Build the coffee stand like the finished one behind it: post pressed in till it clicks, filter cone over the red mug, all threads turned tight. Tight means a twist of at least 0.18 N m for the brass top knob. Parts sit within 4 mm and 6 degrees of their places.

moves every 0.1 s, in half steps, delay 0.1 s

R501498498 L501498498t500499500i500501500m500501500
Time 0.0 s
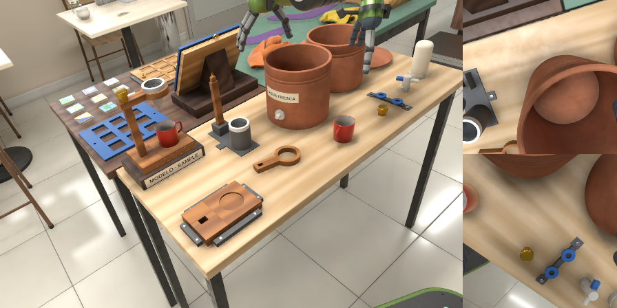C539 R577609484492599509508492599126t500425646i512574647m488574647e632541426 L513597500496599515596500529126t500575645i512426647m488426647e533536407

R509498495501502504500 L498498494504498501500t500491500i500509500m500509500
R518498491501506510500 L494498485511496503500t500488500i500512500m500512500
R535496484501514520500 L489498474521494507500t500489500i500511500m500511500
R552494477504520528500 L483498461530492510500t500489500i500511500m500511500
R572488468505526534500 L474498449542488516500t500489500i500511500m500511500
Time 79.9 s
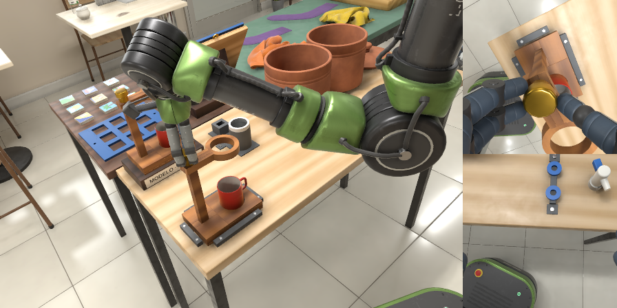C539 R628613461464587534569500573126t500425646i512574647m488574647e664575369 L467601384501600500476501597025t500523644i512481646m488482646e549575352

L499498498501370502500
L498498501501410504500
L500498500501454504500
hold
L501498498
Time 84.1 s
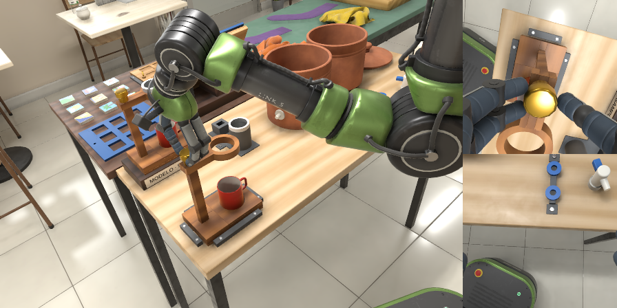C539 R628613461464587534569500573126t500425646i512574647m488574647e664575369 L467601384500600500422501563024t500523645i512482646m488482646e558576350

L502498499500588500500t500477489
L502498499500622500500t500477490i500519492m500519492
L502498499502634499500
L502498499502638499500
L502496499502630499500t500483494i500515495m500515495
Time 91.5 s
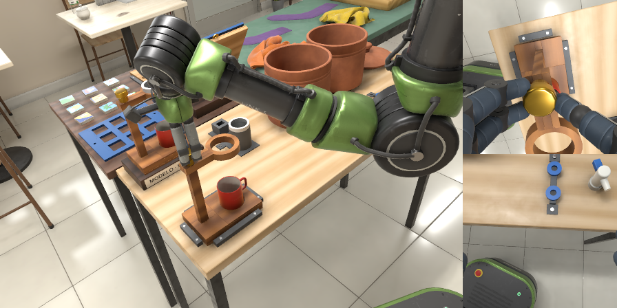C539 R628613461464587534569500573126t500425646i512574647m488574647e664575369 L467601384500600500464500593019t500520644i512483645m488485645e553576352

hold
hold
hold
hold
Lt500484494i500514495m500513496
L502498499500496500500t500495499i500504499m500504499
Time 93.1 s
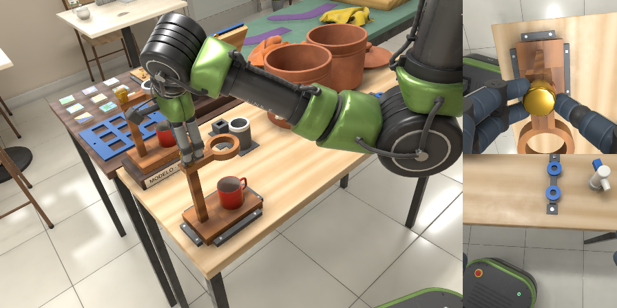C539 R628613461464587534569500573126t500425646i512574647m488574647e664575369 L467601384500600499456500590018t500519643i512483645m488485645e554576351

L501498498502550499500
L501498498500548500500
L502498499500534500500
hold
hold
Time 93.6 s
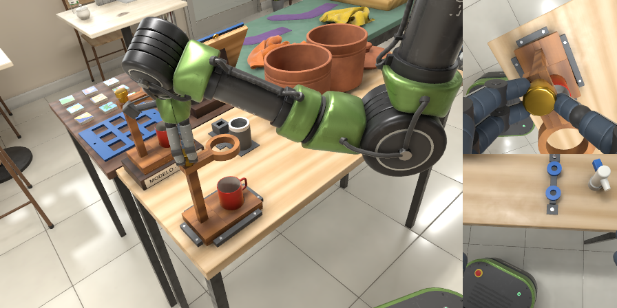C539 R628613461464587534569500573126t500425646i512574647m488574647e664575369 L467601384500600499487501599018t500519643i512483645m488486645e549575352

hold
L504498499502514501500
L504498499502522501500
L502498499500522500500
hold
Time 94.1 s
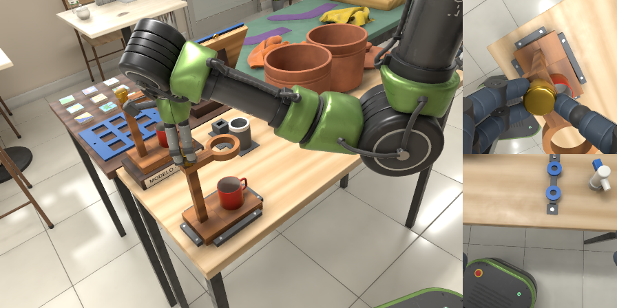C539 R628613461464587534569500573126t500425646i512574647m488574647e664575369 L467601384500600500495500600018t500519643i512483645m488486645e548575352

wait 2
Lt500475488i500522491m500519491
Lt500491497i500508498m500507498
Lt500501500i500499500m500499500
L501494498502504501500t500502500i500498500m500498500
L502480499501504504500t500503500i500498500m500497500
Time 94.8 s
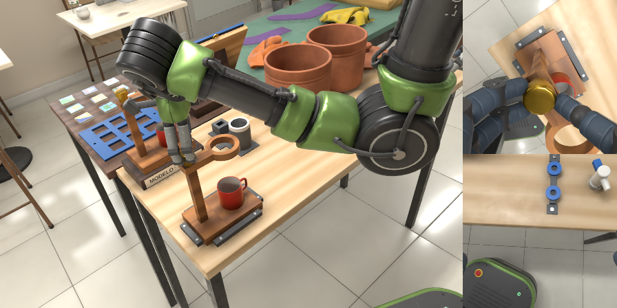C539 R628613461464587534569500573126t500425646i512574647m488574647e664575369 L467601384500600500498500600020t500520643i512482646m488485646e547575352

L504464501500502506500t500504500i500497500m500497500
L511456516498500517500t500506501i500494500m500490500
L519458532497500528500i500494500
L533466559497500536500t500512501i500487500m500485500
L544474583498500540500t500519501i500481500m500480500
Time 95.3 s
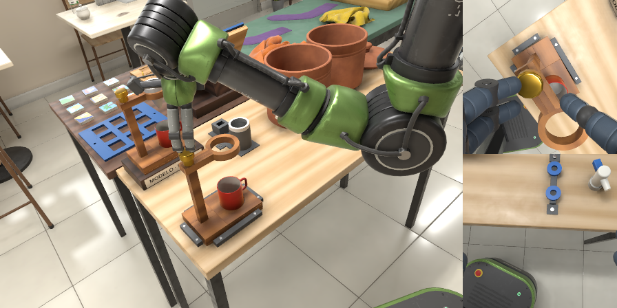C539 R628613461464587534569500573126t500425646i512574647m488574647e664575369 L469594388488599499500501600036t500527644i512474646m488475646e550575352

L549490603500502537500t500516501
L547504611501502533500m500489500
L544522614501502527500
L540536616501502520500i500498500
L535548613502504514500
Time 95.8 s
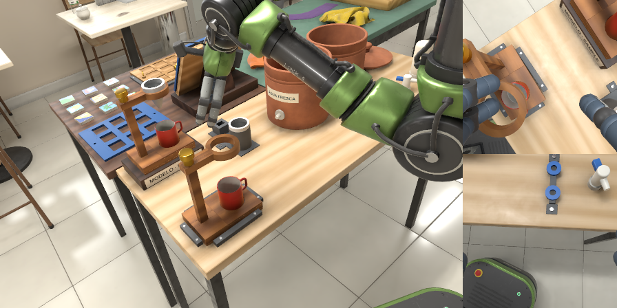C539 R628613461464587534569500573126t500425646i512574647m488574647e664575369 L478594411464593498500502600071t500544645i512457646m488456646e562576348

L532558609
L529566606504504499500
L528572602504504493500
L528574600505504486500
L527574598503502481500
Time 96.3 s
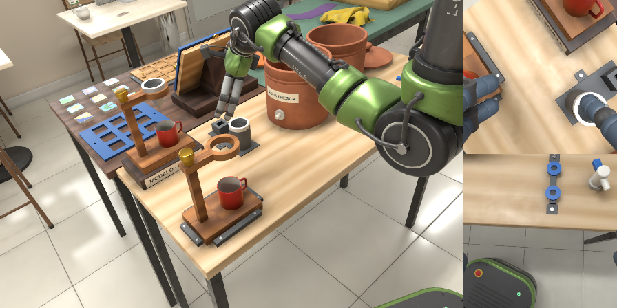C539 R628613461464587534569500573126t500425646i512574647m488574647e664575369 L484608435462592500502501600071t500545645i512456646m488456646e558576351

L527570592502502479500
L527564584502502477500
L522550566501502481500
L518534549502502485500
L511518526
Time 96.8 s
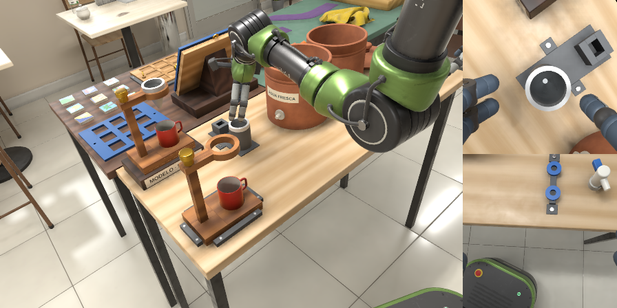C539 R628613461464587534569500573126t500425646i512574647m488574647e664575369 L490622454476597500504501600071t500545645i512456646m488456646e550575363

hold
hold
hold
hold
L500498500
hold
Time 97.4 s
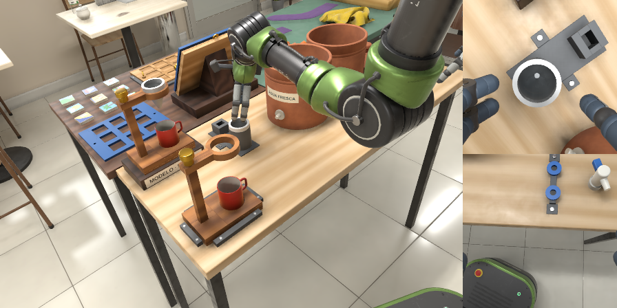C539 R628613461464587534569500573126t500425646i512574647m488574647e664575369 L491624456479598501504500600071t500545645i512456646m488456646e549574365

L499498498499500496500t500499500i500501500m500501500
L497500497500500492500t500495500i500504500m500504500
L495504497500498484500t500499500i500501500m500501500
L493510498500498477500t500495500i500504500m500504500
L491518498499498473500t500499500i500501500m500501500
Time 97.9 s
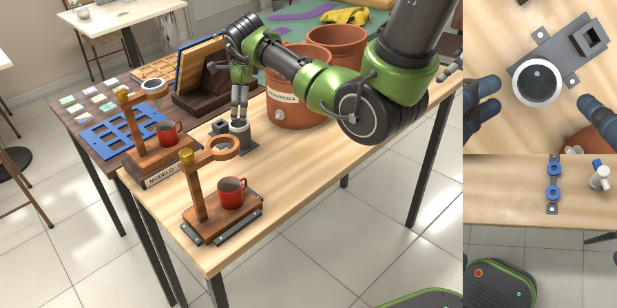C539 R628613461464587534569500573126t500425646i512574647m488574647e664575369 L491624456485599501504500600067t500542646i512458646m488458646e547574366

L491526498499498475500t500496500i500503500m500503500
L495534497499498482500t500501500i500501500m500501500
L498536499499498490500t500501500
L499536498
L501530498499500498500
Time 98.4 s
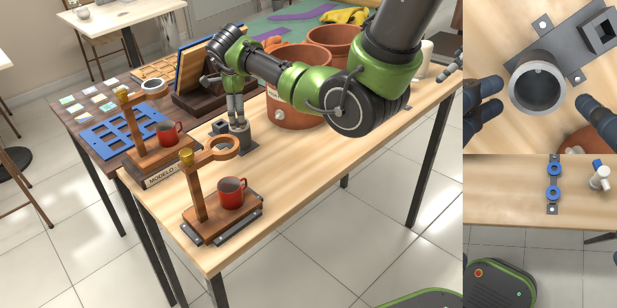C539 R628613461464587534569500573126t500425646i512574647m488574647e664575369 L490631456500600500502500600063t500541646i512460646m488460646e543572370

L501522498
hold
hold
hold
Lt500492500i500508500m500508500
Lt500498500i500502500m500502500
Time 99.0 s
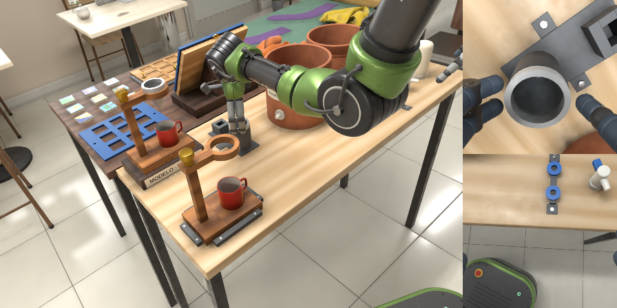C539 R628613461464587534569500573126t500425646i512574647m488574647e664575369 L489635456500600500502500600064t500541646i512460646m488460646e542572371

Lt500494499i500504500m500504500
Lt500495500i500505500m500505500
hold
Lt500501500i500499500m500505500
Lt500497500i500502500m500501500
Lt500493498i500505499m500503499
Lt500489498i500507499m500505499
Lt500491498m500506499
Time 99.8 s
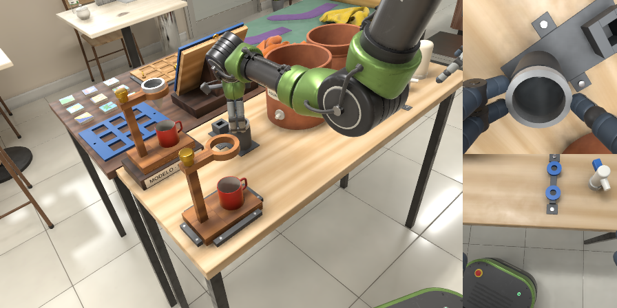C539 R628613461464587534569500573126t500425646i512574647m488574647e664575369 L490635456500600500502500600051t500534645i512466647m488466646e542572371

Lt500491499i500508499m500507499
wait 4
L499500498
hold
hold
hold
L501482498
L501462498
L502442499
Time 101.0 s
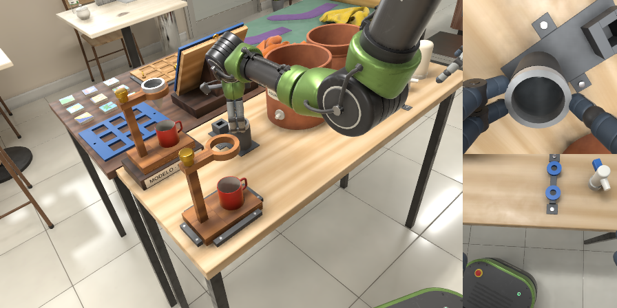C539 R628613461464587534569500573126t500425646i512574647m488574647e664575369 L489635456500600499502501600050t500533645i512466647m488466646e542572371

L501434498501500502500
L501432496500500508500
L501432489500500515500
L502428468502500529500
L499424444500500539500
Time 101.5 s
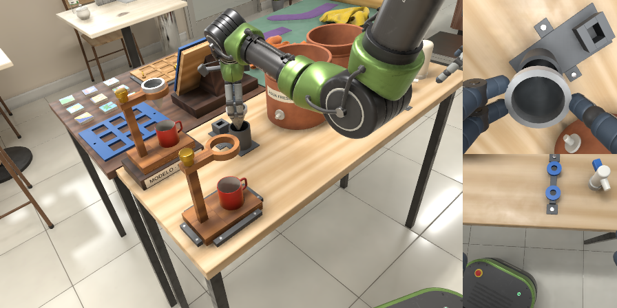C539 R628613461464587534569500573126t500425646i512574647m488574647e664575369 L489621456496600500502500600050t500533645i512466647m488466646e543573370

L498420418501500543500
L496416402500500539500
L494414394500500531500
L489412393500500521500
L487414394
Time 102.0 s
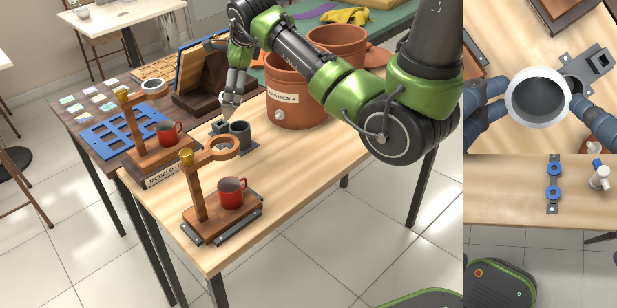C539 R628613461464587534569500573126t500425646i512574647m488574647e664575369 L488603439468595501503500600050t500533645i512466647m488466646e555576355

L487416392500500500500
L486424388498500486500
L485436384499500473500
L485462384497500459500
L484488390497500453500
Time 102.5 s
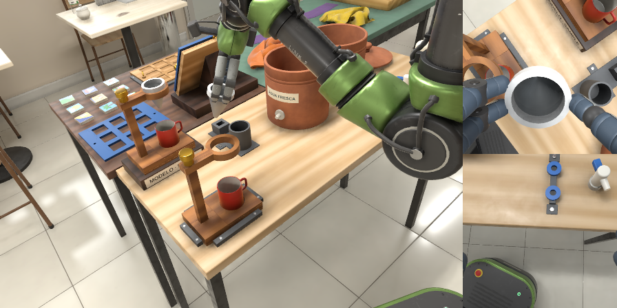C539 R628613461464587534569500573126t500425646i512574647m488574647e664575369 L485586415471596502503499600050t500533645i512466647m488466646e559576350

L487506408496500455500
L490514432498500463500
L495512460498500478500
hold
hold
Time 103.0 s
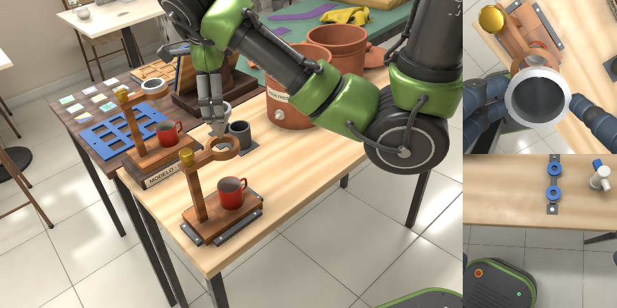C539 R628613461464587534569500573126t500425646i512574647m488574647e664575369 L483586397499600501503500600050t500533645i512466647m488466646e552576353

hold
hold
L502512499
L502528499499500498500
L502544499
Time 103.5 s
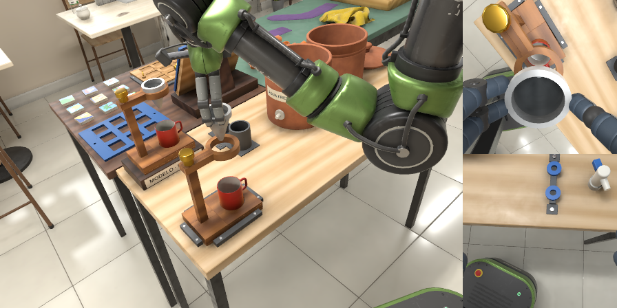C539 R628613461464587534569500573126t500425646i512574647m488574647e664575369 L483587397500600500503500600050t500533645i512466647m488466646e552575353

L501550498
L501552498
L501550498
L501542498
L501534498
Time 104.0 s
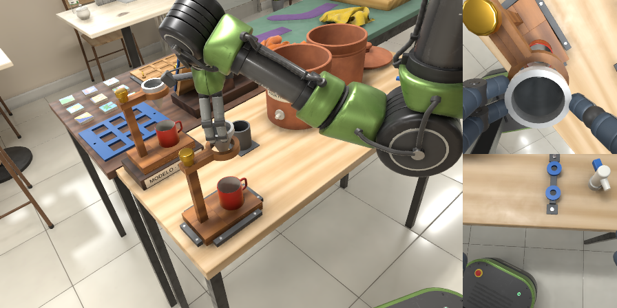C539 R628613461464587534569500573126t500425646i512574647m488574647e664575369 L483598397501600499503501600050t500533645i512466647m488466646e556576351

L501526498
L503520497t500494499i500506499m500505499
L502512499t500498500i500502500m500502500
Lt500501500i500499500m500499500
Lt500502500i500498500m500498500
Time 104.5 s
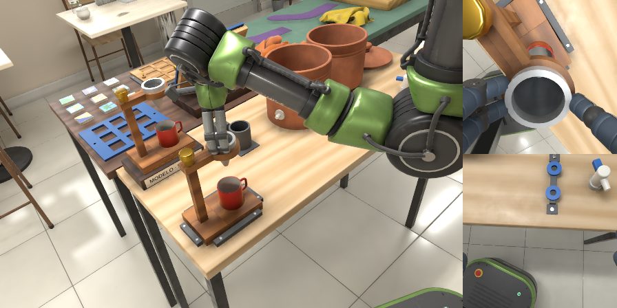C539 R628613461464587534569500573126t500425646i512574647m488574647e664575369 L483604397501600500503500600051t500534645i512465647m488466646e558576350

Lt500503500i500497500m500496500
L501500498t500504500i500496500m500495500
Lt500506500i500495500m500492501
Lm500492501
Li500498500m500496500
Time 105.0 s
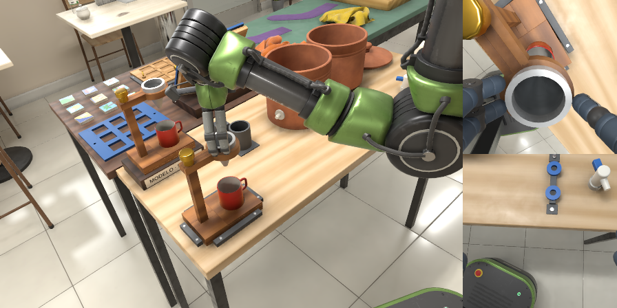C539 R628613461464587534569500573126t500425646i512574647m488574647e664575369 L483604397501600499503501600060t500539645i512461647m488462646e558576350

Lm500500499
Lm500501500
Lm500501500
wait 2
L502482499500500506500
L505464505500500515500
L515452525500502531500
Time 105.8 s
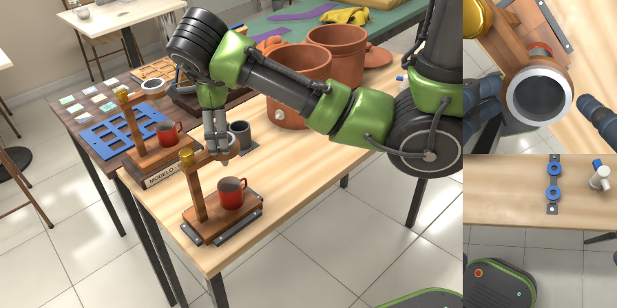C539 R628613461464587534569500573126t500425646i512574647m488574647e664575369 L483603397499600499503501600066t500542645i512459647m488458646e559576350

L525448547500504546500
L537450573502504553500
L541454590505504555500
L542462600505506548500
L540468601504506538500
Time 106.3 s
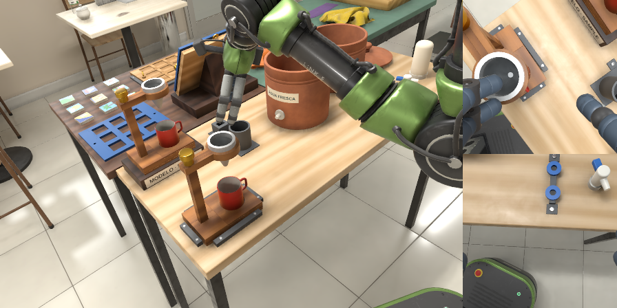C539 R628613461464587534569500573126t500425646i512574647m488574647e664575369 L488592411465594500504501600066t500542645i512459647m488458646e567575344

L533476584505506528500
L523484562505504517500
L513490534
L508494514
hold
